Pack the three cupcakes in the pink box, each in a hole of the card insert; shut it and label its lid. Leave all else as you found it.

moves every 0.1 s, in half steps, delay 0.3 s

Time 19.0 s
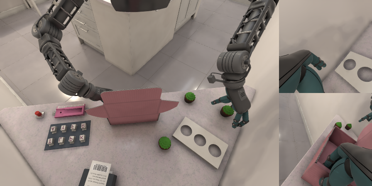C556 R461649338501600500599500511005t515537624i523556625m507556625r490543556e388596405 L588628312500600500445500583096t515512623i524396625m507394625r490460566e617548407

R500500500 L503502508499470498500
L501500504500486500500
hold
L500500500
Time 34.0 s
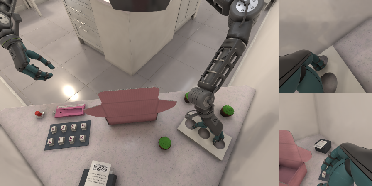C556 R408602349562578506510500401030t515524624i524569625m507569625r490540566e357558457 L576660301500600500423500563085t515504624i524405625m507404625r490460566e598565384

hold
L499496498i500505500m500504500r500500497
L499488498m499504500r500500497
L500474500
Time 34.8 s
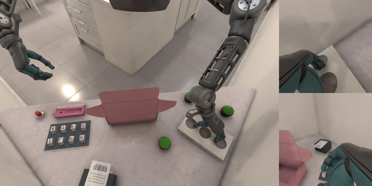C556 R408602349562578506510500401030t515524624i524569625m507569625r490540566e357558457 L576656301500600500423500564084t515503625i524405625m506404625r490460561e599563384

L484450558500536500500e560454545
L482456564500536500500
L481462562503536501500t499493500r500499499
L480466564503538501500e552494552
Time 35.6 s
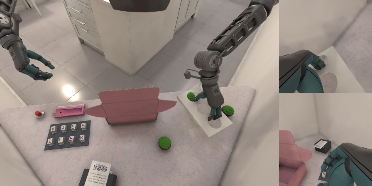C556 R408602348562578506510500401030t515524624i524569625m507569625r490540566e357558457 L570635323500600500459500591083t514503624i524404626m506404625r490458558e621550400

L469492562503536501500
L466496561500538500500
L463498558500538500500
L458500555501536502500e512514523
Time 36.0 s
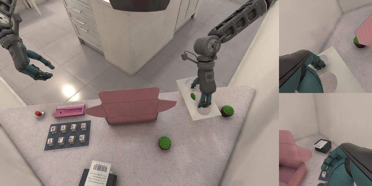C556 R408602349562578506510500401030t515524624i524569625m507569625r490540566e357558457 L565631337500600500484500599083t514503624i524404626m506404625r490458557e629550411

L453502548501536502500e510514516
L450504545503536501500e504508505
L448502539502536499500e495496491
L444502533500538500500
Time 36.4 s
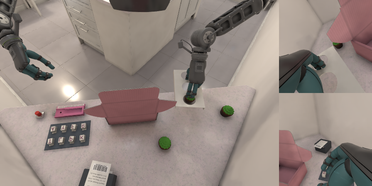C556 R408602349562578506510500401030t515524624i524569625m507569625r490540566e357558457 L556631349500600499512500599083t514503624i524404626m506404625r490458557e634552417

L438498524501538502500
L436496518501536502500
L436494510500536500500
L433494502500536500500
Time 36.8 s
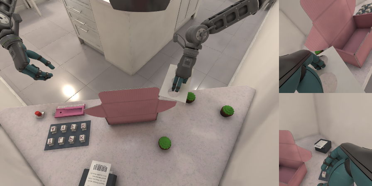C556 R408602349562578506510500401030t515524624i524569625m507569625r490540566e357558457 L545631357500600500539500592083t514503624i524404626m506404625r490458557e633552416

L432492494501536502500e459476449
L432490488501538502500t501494501e454470448
L432488481500538500500
L432490475500536500500
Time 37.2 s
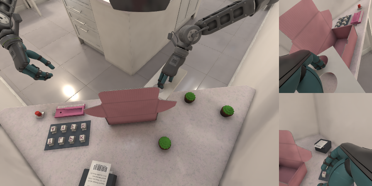C556 R408602349562578506511500401030t515524624i524569625m507569625r490540566e357558457 L529630359500600500565500576083t514503624i524404626m506404625r490458557e625549405

L434492470500536500500
L437496465500536500500
L440498462501536502500
L441500457501538502500
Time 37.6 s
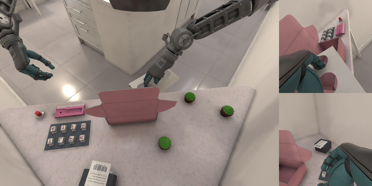C556 R408602349562578506510500401030t515524624i524569625m507569625r490540566e357558457 L516628354501600500581499558083t515503624i524405626m506404625r490458557e616545397

L442504457500538500500
L442506455498538501500
L449506458499534503500
L458506464501528502500
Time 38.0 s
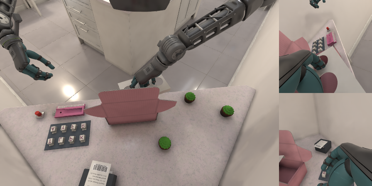C556 R408602349562578506510500401030t515524624i524569625m507569625r490540566e357558457 L503628346501600500594499534083t515503624i524405626m506404625r490458557e603544387

L472504476500520500500
L488502489
L499502496498502501500
hold
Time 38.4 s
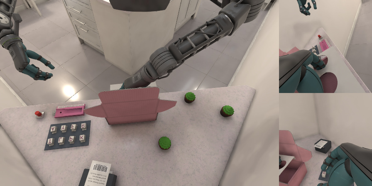C556 R408602349562578506510500401030t515524624i524569625m507569625r490540566e357558457 L492629338500600501599500512083t515503624i524405626m506404625r490458557e592554381

hold
L495504493499500490500
L493510486498498477500e452474485
L490520484498498475500e443474484
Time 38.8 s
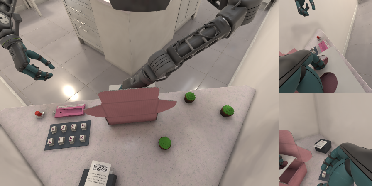C556 R408602349562578506510500401030t515524624i524569625m507569625r490540566e357558457 L492629337500600500600500509083t515503624i524405626m506404625r490458557e590556380

L490528484497498480500
L492534490496500489500t499493501
L490534495496500499500
L491534499495500510500
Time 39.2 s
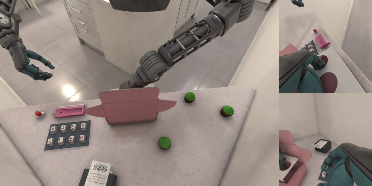C556 R408602348562578506510500401030t515524624i524569625m507569625r490540566e357558457 L491632334514599499599486510083t515503624i524405626m506404625r490458557e582552378

L492536501495500517500
L498542501494500519500
L503552501496500518500
L503560501496500512500e508542506
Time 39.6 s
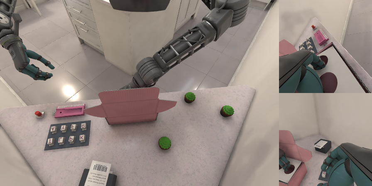C556 R408602349562578506511500401030t515524624i524569625m507569625r490540566e357558457 L488640333512599496599488511083t514503624i523404626m506404625r490458557e578556377

L504566499e495536504
L501552497498502501500e487530500
L502538495
L504526494
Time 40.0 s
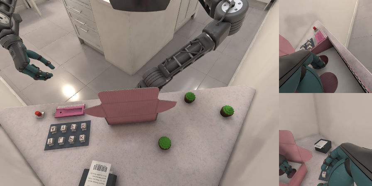C556 R408602349562578506510500401030t515524624i524569625m507569625r490540566e357558457 L488651333502600493599499511082t514502624i524404626m506405625r490458557e582565378

L504522494t500493501i500505500m500502500
hold
hold
L502500499
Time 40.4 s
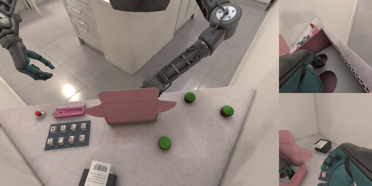C556 R408602349562578506510500401030t515524624i524569625m507569625r490540566e357558457 L489659332502600493599499510081t514501625i524404626m506406625r490458557e580570379

hold
Lt500495501i500503501
Lt500498500i500501500m500501500
Lt500501500i500499500m500499500
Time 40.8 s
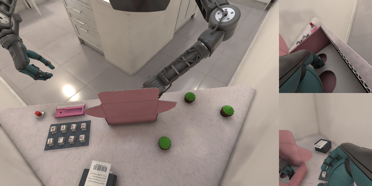C556 R408602349562578506510500401030t515524624i524569625m507569625r490540566e357558457 L489660332502600493599499510081t514501625i524405625m506406625r490458557e580572379

Lt500503500i500497500m500497500
Lt500505500i500495500m500494500
Lt500507499i500495501m500491500r500501504
Lt501504499i500496500m500494500r500501505
Li500498500r500502506
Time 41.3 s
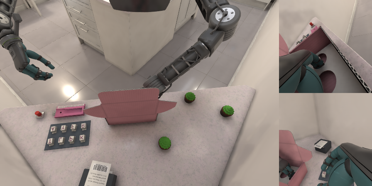C556 R408602349562578506510500401030t515524624i524569625m507569625r490540566e357558457 L489660331502600492599499510086t514504624i524402625m507404625r490458557e580572379

L500496500r500501505
L500482500
L500464500
L500440500
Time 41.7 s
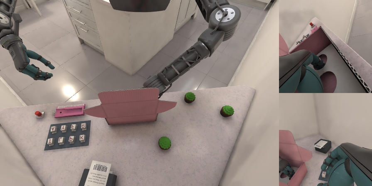C556 R408602349562578506510500401030t515524624i524569625m507569625r490540566e357558457 L489660332502600492599499510096t515509624i524397625m507397625r490460563e580572379

L502422506e521446499
L512410517500498500500e530430502
L525410529
L542418542500498500500
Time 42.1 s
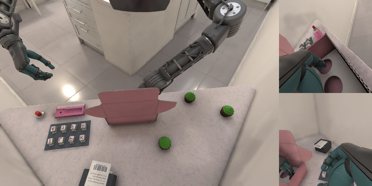C556 R408602349562578506510500401030t515524624i524569625m507569625r490540566e357558457 L489650332502600492599499510096t515509624i524397625m507397625r490460566e582568379

L557430554
L567434553499498498500
L572432543499498498500e579454549
L576430529500498500500e577460556
